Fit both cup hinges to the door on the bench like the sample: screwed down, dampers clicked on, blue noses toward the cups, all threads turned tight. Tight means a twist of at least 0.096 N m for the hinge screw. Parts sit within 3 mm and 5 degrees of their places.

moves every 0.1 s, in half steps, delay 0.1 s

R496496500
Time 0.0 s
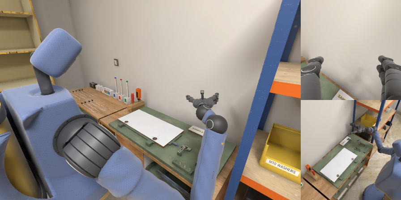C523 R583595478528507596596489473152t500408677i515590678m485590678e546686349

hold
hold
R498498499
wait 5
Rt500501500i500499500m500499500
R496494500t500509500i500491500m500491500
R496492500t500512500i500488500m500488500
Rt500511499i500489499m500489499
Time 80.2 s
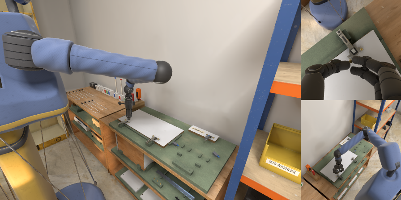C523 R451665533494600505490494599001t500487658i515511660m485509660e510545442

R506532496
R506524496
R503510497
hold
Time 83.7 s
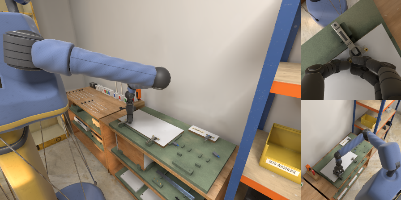C523 R453676533493600506489493599001t500487658i515511660m485509660e508552440

R497498501
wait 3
Rt500500501i500499500
Rt500498500i500502500m500502500
Rt500497500i500503500m500503500
Rt500496500i500505500m500505500
Rt500496500m500506500
Ri500503500m500505500
hold
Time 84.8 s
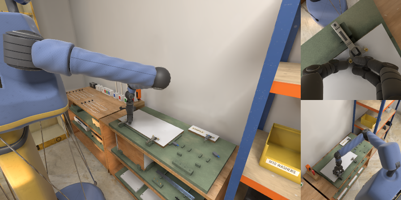C523 R453676533493600506489493599010t500483658i515516660m485515660e508552440

hold
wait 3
R497474501t500492500i500508500m500508500e506478501
R498448504t500484502i500516500m500516500e509466499
R499430513502496496500t500481507i500523511m500523511e509460504
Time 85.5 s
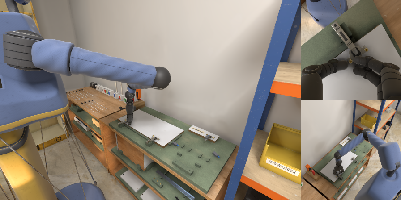C523 R453674533493600506489493599016t500480658i515518660m485518660e509550441

R497426523502494494500t500481512i500519513m500519513e507456514
R498416536505490493500t500487511i500512511m500512511e504446526
R498408549506486492500m500505504
R497408558507484488500i500501501
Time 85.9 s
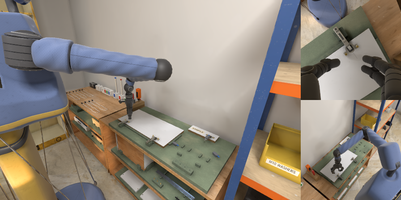C523 R453659537496600509485491598062t500457670i515542672m485542672e510540443

R498414565508482486500
R498434580509478484500
R500456596509476480500e477460573
R499478604510474476500e470470581
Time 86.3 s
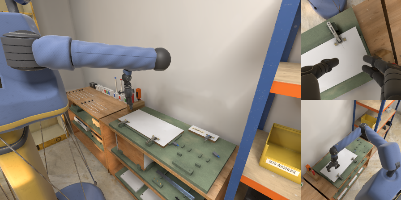C523 R454641551504599515471487595066t500455672i515543674m485543673e509529454

R500488607511472474500e464482580
R499494604511472474500e461488577
R499496604509472473500e459492576
R499488604509472473500e458484573
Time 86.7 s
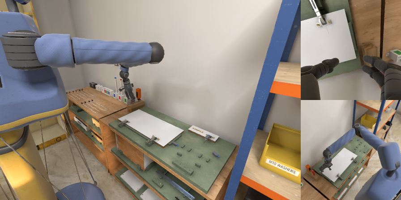C523 R455638574517596523450488586066t500455672i515543674m485543673e501523472

R502476603509474473500
R501464600509478473500
R498456595508482475500
R499450593509488478500
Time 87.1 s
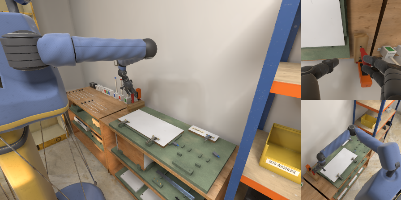C523 R456634596529590532434495575066t500455672i515543674m485543673e491519487

R502452588510492481500e458474552
R507466570508496486500e467482540
R513478551506500492500e478494525
R511490526
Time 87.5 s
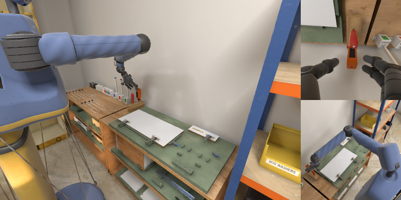C523 R457625614538584539428500570066t500455672i515543674m485543673e483513498

hold
hold
hold
hold
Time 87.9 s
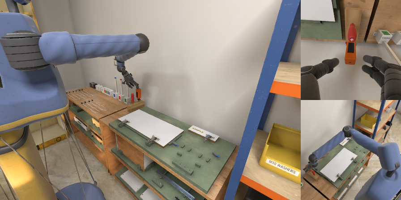C523 R459624618539583540429500570066t500455672i515543674m485543673e481513500

R496498498501500498500
hold
R497498501
hold
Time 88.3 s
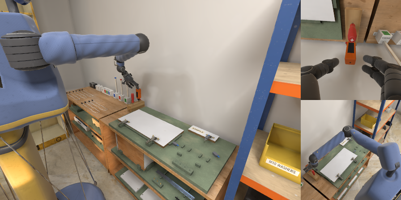C523 R458624617540582540429500570066t500455672i515543674m485543673e481513500

hold
hold
R504520506t500502498m500499500
R512542514t500507498i500495499m500494499
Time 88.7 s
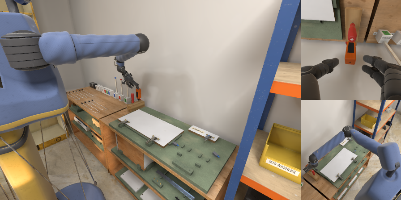C523 R459624618540582540429500570066t500455672i515543674m485543673e481513500

R518558519t500502497i500497496m500497496
R519560521t500504499i500496499m500496499e492542508
R518558519502498501500t500515496i500489498m500490498e491538505
R514548517t500501496i500498493m500498493
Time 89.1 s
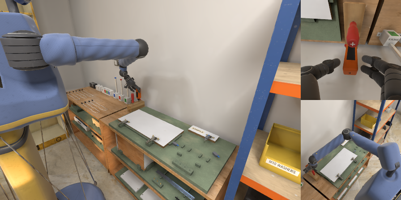C523 R463637622540583540429500570056t500460669i515539671m485539671e480520501

R513540514t500501495i500501499m500501499
R512536514500500500500t500507497i500495498m500494498
R512532514t500523490i500483495m500483495
R508528512t500494500i500501495m500502495
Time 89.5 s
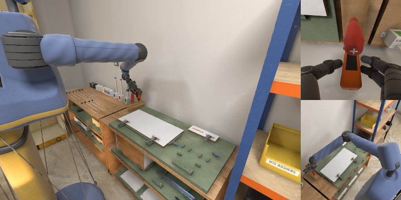C523 R466646625539583540429500570041t500470664i515533668m485533668e478526502

R506518507t500492503i500505501m500504501
Rt500504500i500497500m500496500
R499502502t500521489i500484494m500483494
Rt500526484i500478489m500478489
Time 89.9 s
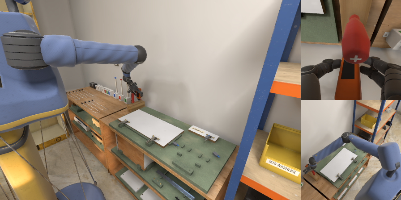C523 R468650627539583540428500570041t500469664i515532666m485533666e477530503

Rt500519488i500485492
Rt500519486i500483488m500478486
Rt500520487i500482488m500477486
Rt500522486i500481488m500476486
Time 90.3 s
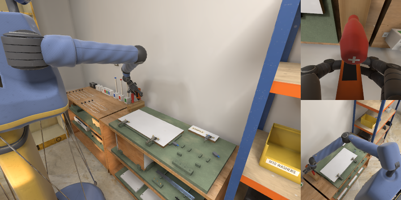C523 R467650627539583540428500570036t500471659i515528662m485531662e477530503

Rt500523487i500480489m500476488
Rt500523488i500480490
hold
hold
R497494497
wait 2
Rt500521489i500482491m500479490
Rt500523488i500480490m500477489
R498490499
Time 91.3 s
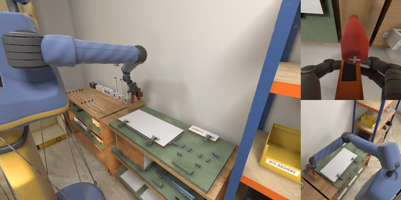C523 R468650626539583540428500570036t500471658i515529661m485531661e477530503

R498478499
R496462498t500521490i500482491m500479490e501476503
R496444498t500518492i500485493m500481492
R498432499t500516493i500486494m500483493
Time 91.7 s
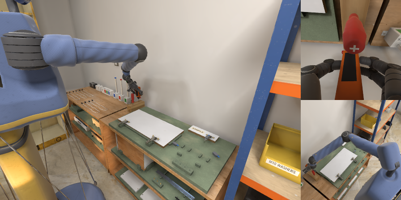C523 R467645626539583541428500570036t500471658i515528661m485531661e478527503

R498426499t500517492i500485493m500482492
R502430496t500520491i500483492m500479491
R510444487t500522488i500481490m500477489e514464488
R523458477t500523488i500480490
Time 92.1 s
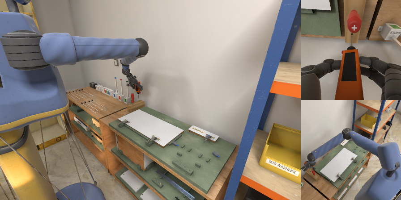C523 R468631626539583541428500570036t500471658i515528661m485531661e480519501

R529468467
R534474460
R526480450500498500500
R513484438e538486451
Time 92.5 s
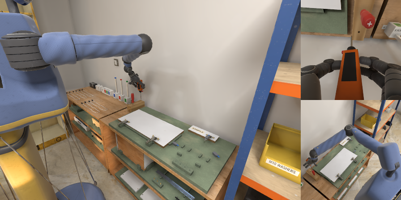C523 R475625619539583541428500570036t500471658i515528661m485531661e486513495

R487488423498496499500
R465494413498492499500
R452502408497490501500e534494451
R453500406497492501500e530494454
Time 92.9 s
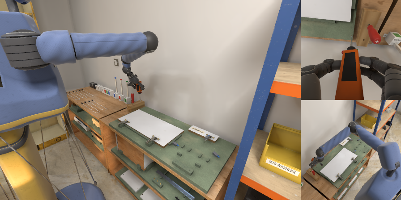C523 R471624602538582542425500566036t500471658i515528661m485531661e494510484

R453500406498492499500e528496455
R453502406498492499500e524492458
R453502406497492501500e524492460
R451502405497492501500e523498462
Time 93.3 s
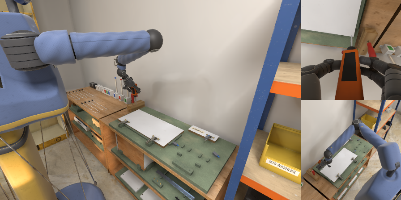C523 R462625582535582544421501562036t500471658i515528661m485531661e500508474

R451502405498492499500e520502463
R451502405498492499500e518500464
R451502407497492501500e517500466
R452500408497494501500e515504470
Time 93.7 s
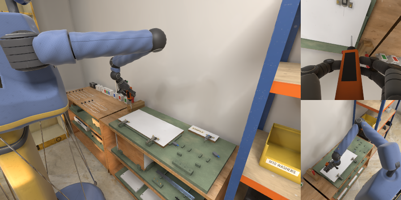C523 R452625562533582546418501557036t500471658i515528661m485531661e504507466

R455502413499496502500e513504475
R460504422e509506480
R471510446500498500500e507514483
R481520468e505520489
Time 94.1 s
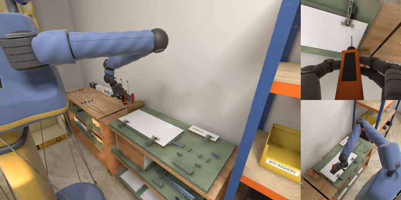C523 R444626544530583547416500554036t500471658i515528661m485531661e506507461

R490528487e504530491
R493526497e504532491
R496516500497500501500e507520490
R496502500e506504492
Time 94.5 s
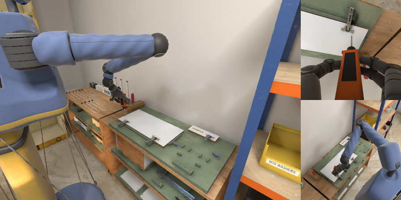C523 R443632542530583547416500554036t500471658i515528661m485531661e506513461

Re506502492
hold
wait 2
R497498501
hold
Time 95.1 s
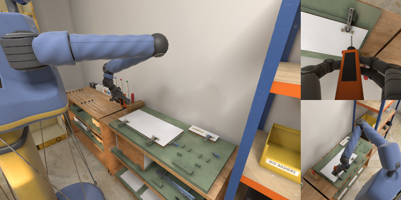C523 R442633541530583547416500554036t500471658i515528661m485531661e506513461

R497498501
hold
hold
R496496500
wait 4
R498508504500522504500e484498532
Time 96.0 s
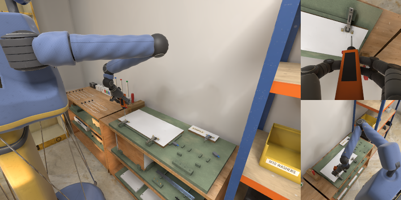C523 R442633542530583547416500554036t500471658i515528661m485531661e506513461

R502518505499542506500e461482581
R499516506498534504500t500523489i500480489m500476488e461470577
R496508505e478470536
R496512498e495494507
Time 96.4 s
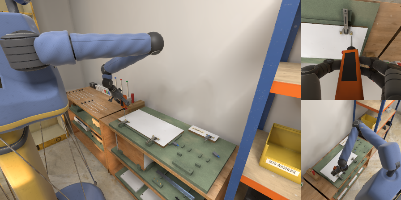C523 R443636543536584541428497569036t500471658i515528661m485531661e500510473

R499510497e503508497
R498508499e503510493
R496508500
R496510500
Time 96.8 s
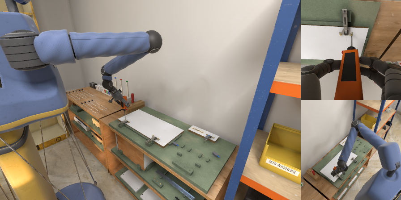C523 R444639542536584540429497570036t500471658i515528660m485531660e499509475

R495512502
hold
Rt500524488m500478490
R497510501
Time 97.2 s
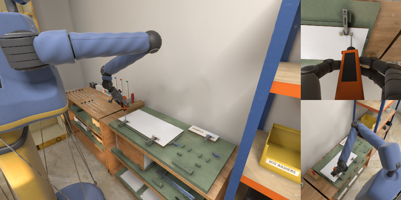C523 R443639542537584540428498570036t500471658i515528660m485531660e499510476

hold
hold
R496506500
R497508503
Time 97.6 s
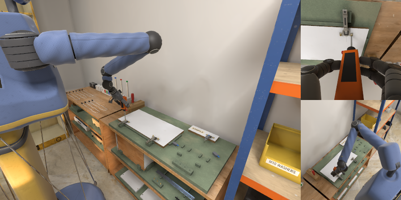C523 R443640542536584540428498570036t500471658i515528660m485531660e499510475

R497510503
hold
R496510500
R497510501
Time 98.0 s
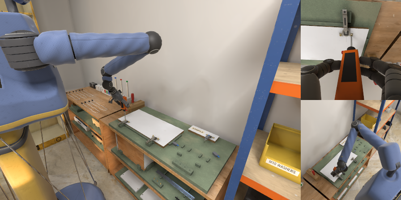C523 R443640542536584539428498570036t500471658i515528660m485531660e499510476

R497510501
R497510501
hold
R497510501
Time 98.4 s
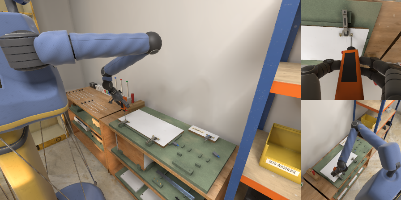C523 R443640542536584539428498570036t500471658i515528660m485531660e499511476

hold
R496510500
hold
hold
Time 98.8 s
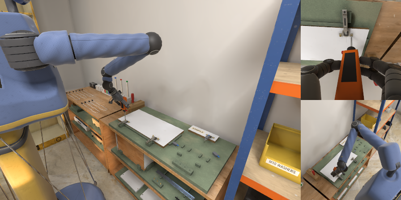C523 R443641542536584540428498570036t500471658i515528660m485531660e499512476

R497508501
R497508501
R497508501
hold
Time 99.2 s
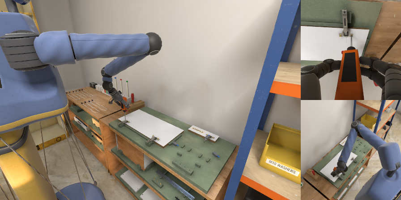C523 R443641542536584539428498570036t500471658i515528659m485531660e499512476

R497508501
hold
hold
hold
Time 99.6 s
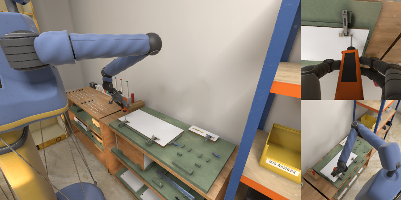C523 R443642542536584540428498569036t500471658i515528659m485531660e499512475

hold
hold
hold
hold
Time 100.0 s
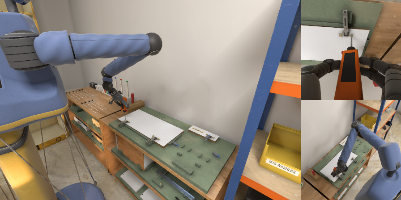C523 R443642542536584540427499569036t500471658i515528659m485531660e499512475

hold
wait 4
R496502500
R497496501502498501500
R497494503502488501500
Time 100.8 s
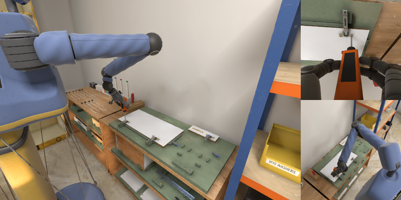C523 R443642542536584540427498569036t500471658i515528659m485531660e500512475

R497490503502482501500
R496482500502486501500
R496472500e514484473
R496462498e506468485
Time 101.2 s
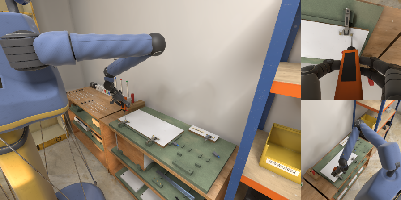C523 R443640542531584544421498561036t500471658i515528660m485531660e503512468

R500456496500502500500
R513464484500508500500
R527478472499516502500
R533490464499520502500
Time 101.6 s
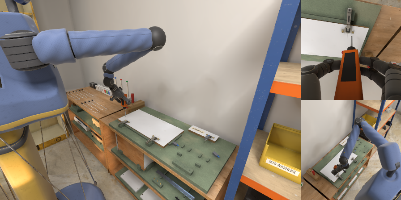C523 R445633540533584543423497564036t500471658i515528660m485531660e504505466

R535496465500520500500e506486487
R524506475499514497500e502498494
R510512487498508499500e503510497
R500510496
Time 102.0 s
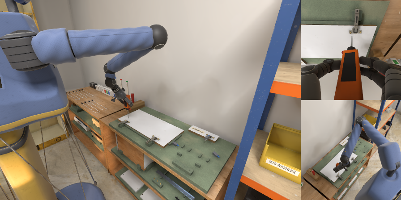C523 R452633534537584539431497572036t500471658i515528660m485531660e505503464

hold
hold
hold
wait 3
R497502501497502497500
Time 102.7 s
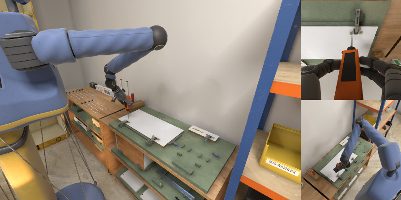C523 R452634533537585538432497573036t500471658i515528660m485531660e505504464

R497508501
R496510500496502498500
R496510498
R496510498
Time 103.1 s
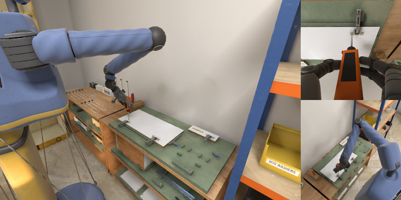C523 R453637534539585536433499574036t500471658i515528660m485531660e503505467

R496512498
R496510500
R497508501
R497506501
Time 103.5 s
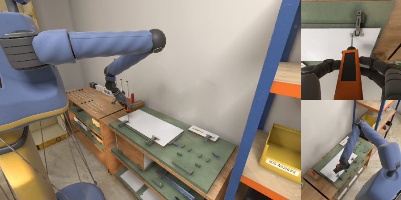C523 R452639533539585536433499574036t500471658i515529659m485531660e504508467

R498506499
R498506499
hold
hold
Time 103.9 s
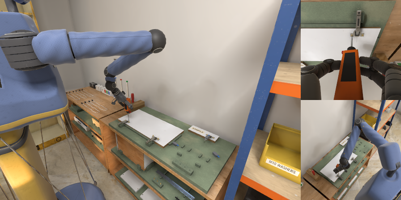C523 R452640533539585536433499574036t500471658i515529659m485531660e504508467

hold
hold
R497506501
R497508501
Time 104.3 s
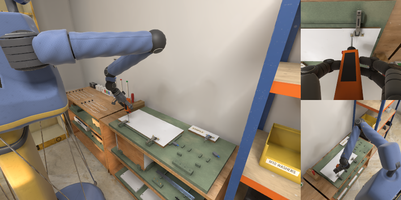C523 R452640533539585536433499574036t500471658i515529659m485531660e504508466

R498508499
R498508499
R498508499
R498508499
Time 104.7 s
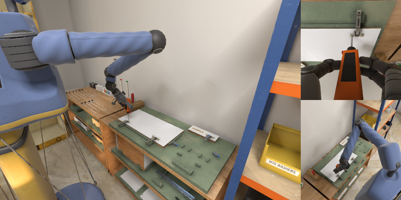C523 R452640534539585536433499574036t500471658i515529659m485531660e504509466

R498508499
R498508499
R496510498
hold
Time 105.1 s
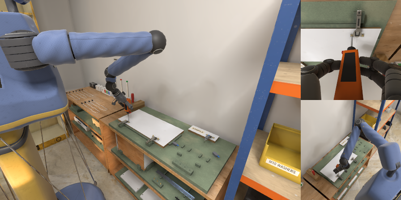C523 R453641534539585536433499574036t500471658i515529659m485531660e504509466

hold
R497510501
hold
hold
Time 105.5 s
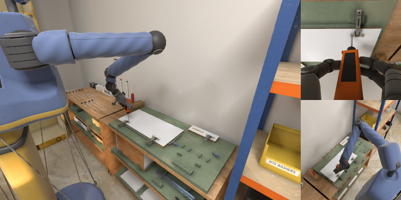C523 R453641534539585536433499574036t500471658i515529659m485531660e504510466

R498510499
hold
hold
R496508498t500524487i500480492m500479492
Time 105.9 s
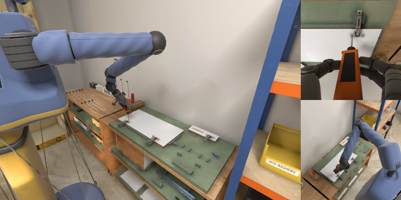C523 R453642534539585536432500573036t500471658i515528659m485530659e504510466

hold
hold
hold
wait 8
R498502499500500500500
